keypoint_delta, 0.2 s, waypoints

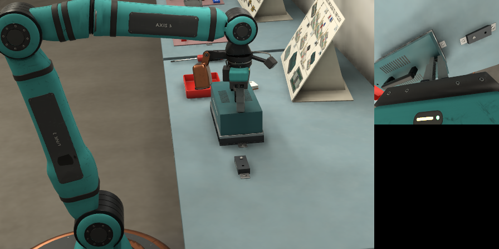R 109 672 1496, 0 100 0, -15 0 -99, 7. Base. Camera 782, -2 43 90, 100 5 0

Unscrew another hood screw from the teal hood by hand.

R500500501501500514497500485 B500500500
